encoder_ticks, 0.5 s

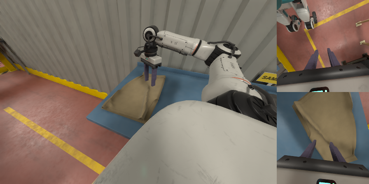R joints 114 85 -102 101 -86 104 -52, 367 -493 920, -6 -2 -100, 93 -37 -5, 60. L joints 102 69 -82 122 105 -104 55, 357 299 958, 0 0 -100, 0 100 0, 40. Torso joints 282. Base. Head -52 41. Camera 122 -66 1259, 47 -59 -66, -78 -62 0
3340,3018,888,3196,1068,3236,1451,60,3214,2837,1119,3435,3240,860,2671,40,282,0,0,2048,1460,2518

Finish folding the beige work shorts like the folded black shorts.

3294,2994,890,2981,1060,3172,1483,60,3214,2837,1119,3435,3240,860,2671,40,282,0,0,2048,1461,2518
